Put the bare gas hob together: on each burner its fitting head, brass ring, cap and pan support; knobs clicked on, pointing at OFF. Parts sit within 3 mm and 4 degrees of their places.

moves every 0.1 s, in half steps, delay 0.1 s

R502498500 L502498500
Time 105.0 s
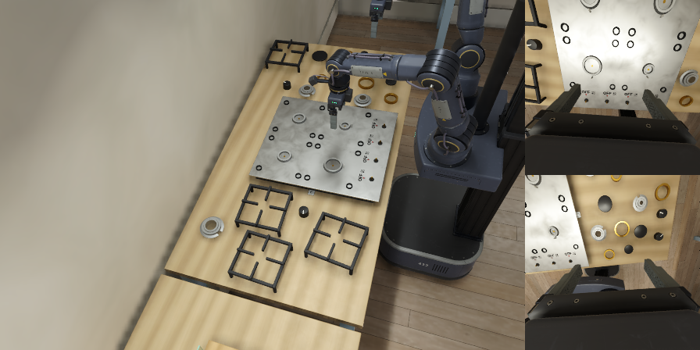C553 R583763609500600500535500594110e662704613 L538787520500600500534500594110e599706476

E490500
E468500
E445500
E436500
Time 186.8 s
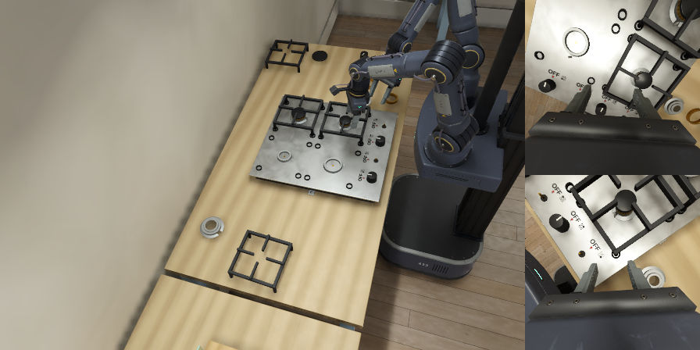C553 R582818567467590471434500575052e644708616 L552804530489599499492500600074e603704481

R506502615511484490500 L537518601501516496500
R508502614512484491500 L537520601501516496500
R508502614512484491500 L537522601501516496500
R506500611512484491500 L536522598501516496500
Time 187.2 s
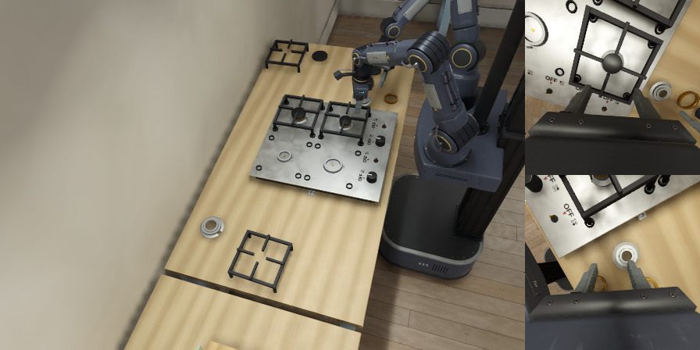C553 R583819595478594474425500566052e652712626 L560808555493600500506501600074e597706496

R504502611514484491500 L533526597501516497500
R505504613514484491500 L533530597501516497500
R507504612512484491500 L534536594501516496500
R505504613512484493500 L534542592501516496500
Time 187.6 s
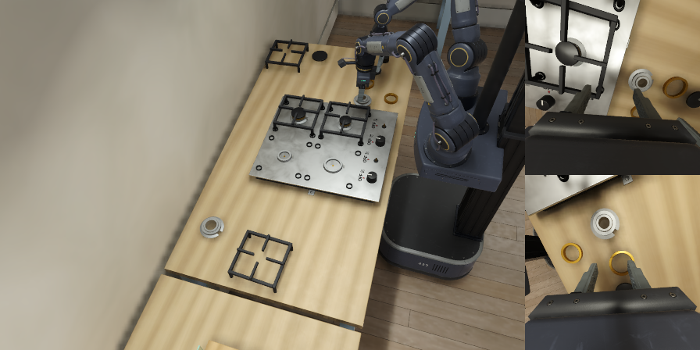C553 R584820619487597480417500556052e654714631 L568815576496600500517501598074e593712513

R504508611514484493500 L529550579501516496500
R506510609514484493500 L524556566501514496500
R506512609513484495500 L518556544501512497500
R506516609513484495500 L511550524501510497500
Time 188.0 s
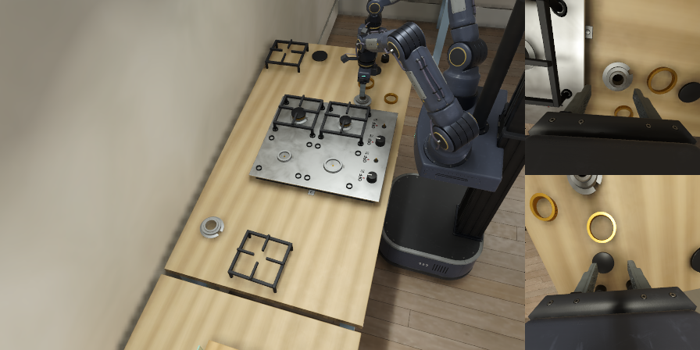C553 R585822644494599488411500545052e652719636 L573826593499600500528501596074e590721529

R503522601515486495500 L505534509
R501530591513486495500 L500514500500502500500
R502536570511488496500
R503540544509492497500
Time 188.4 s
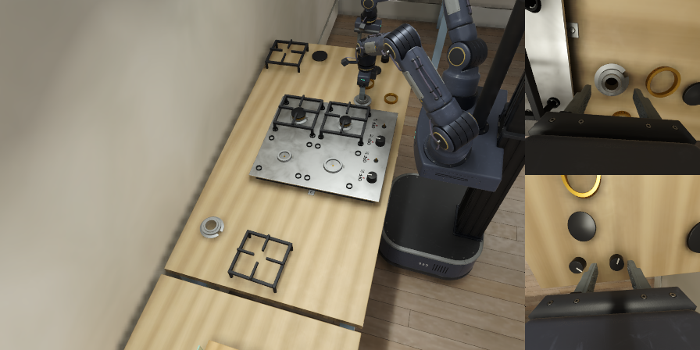C553 R586828666499600496406500535052e649726643 L574832595500600500532500595074e589726534

R502528518506496500500
L501498497
R501498497
hold
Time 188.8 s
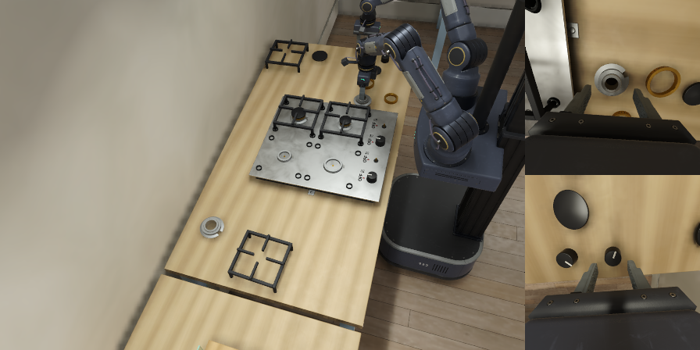C553 R586833670500600500405500532052e646730645 L574832595500600500532500595074e589726534

hold
hold
hold
R501496496 L501498496
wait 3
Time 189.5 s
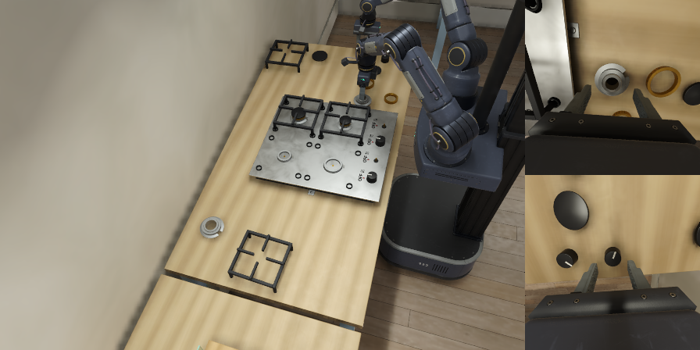C553 R586832669500600500405500532052e646729645 L574832595500600500532500595074e589726534

L499520496
L497540497
L497542497
L499532498
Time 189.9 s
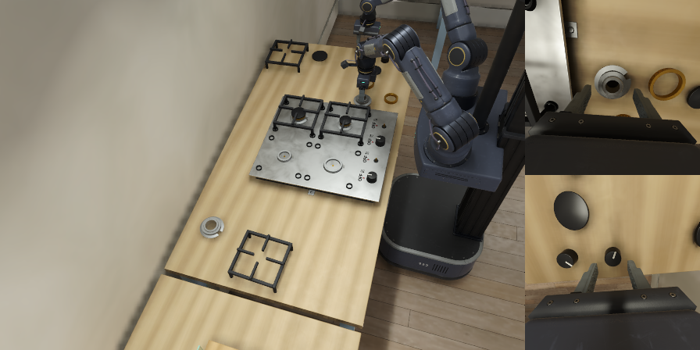C553 R586832669500600500405500532052e646729645 L574837595500600499532500595074e588728536

L501522497503500501500
L501516497
L501508497
hold
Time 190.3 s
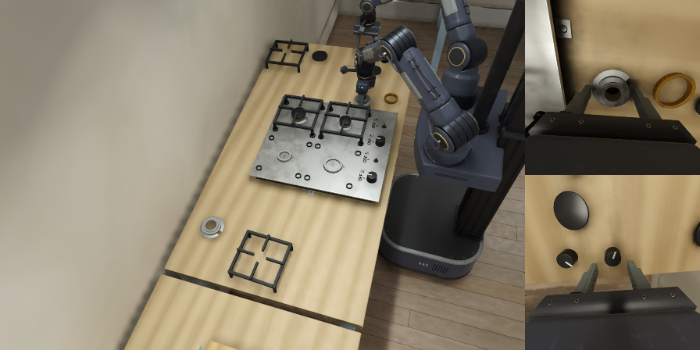C553 R586832669500600500405500532052e646729645 L573842595500600500532500595074e587731538

hold
L502498499500500500468
hold
hold
L501498497
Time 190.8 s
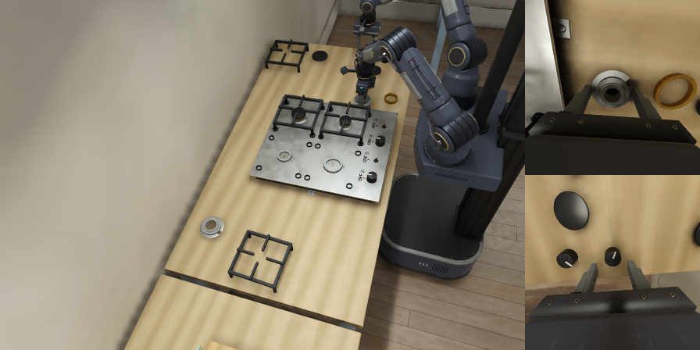C553 R586832669500600500405500532052e646729645 L573843595500600500532500595074e587731538

hold
hold
hold
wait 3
L501472497500506500500e493492486
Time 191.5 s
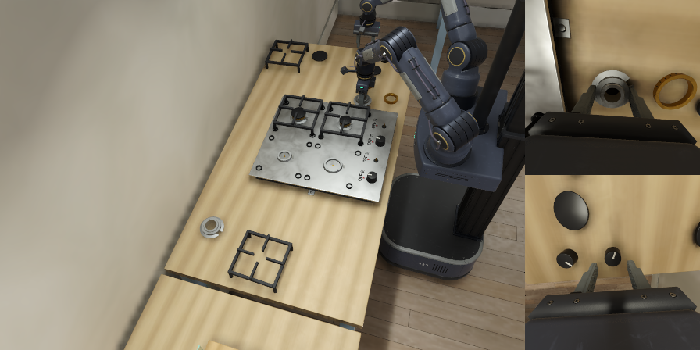C553 R586832669500600500405500532052e646729645 L574843595500600500532500595057e587731538

L499444496500512500500e496478472
R501498496 L495426491500522500500
L493424488500530500500
L486420484500534500500
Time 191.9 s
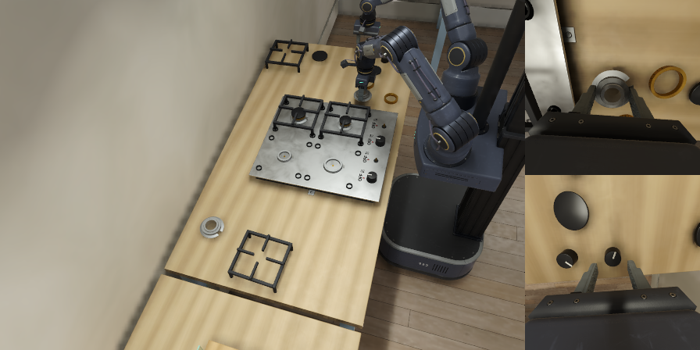C553 R586832669500600500405500532052e646729645 L573833594500600500540500591057e587727533

L480424480500536500500
L470430470500538500500
L460436461500538500500
L451454454500536500500
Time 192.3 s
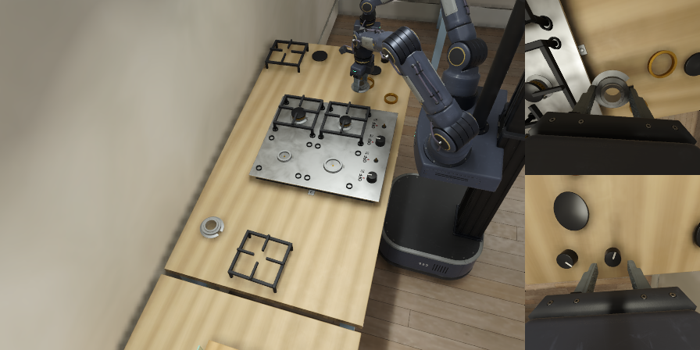C553 R586833669500600500405500532052e646729645 L568817590500600501564500577057e586721523

L445468448500536500500
L442484445500536500500
L441494443500536500500
L441498443498536501500
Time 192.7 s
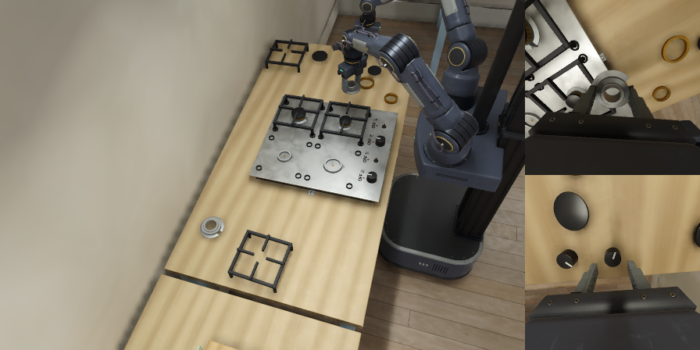C553 R586832669500600500405500532052e646729645 L558810581500600501580500560057e581719512

L439498444499536503500
L439498444501538502500
L441498443500536500500
L441498443500536500500
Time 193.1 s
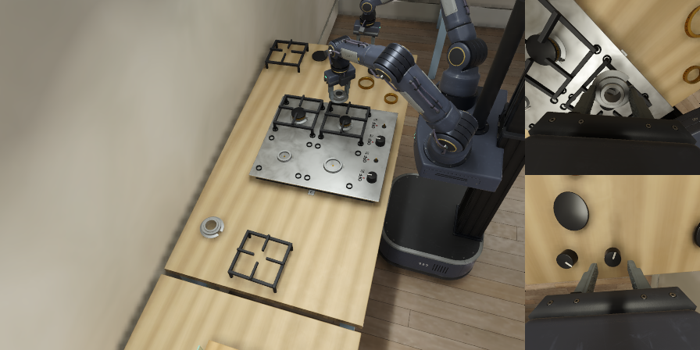C553 R586833669500600500405500532052e646729645 L543810568500600500595500532057e576721503

L438498442500536500500
L441500443500536500500
L438500442500536500500
L438500442501538502500
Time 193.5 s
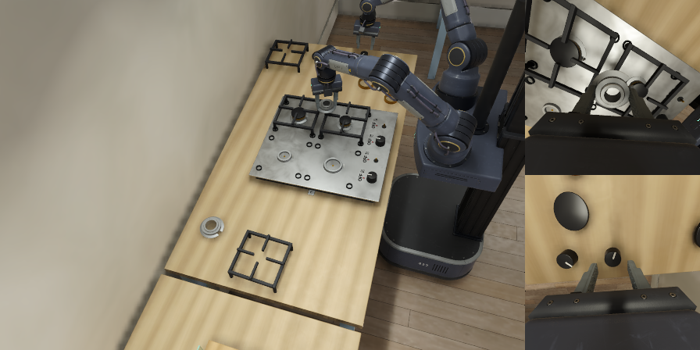C553 R586832669500600500405500532052e646729645 L530810556500600500600500505057e572723495

L438500442501538502500
L441502445500536500500
L442504445500536500500
L441504443500538500500
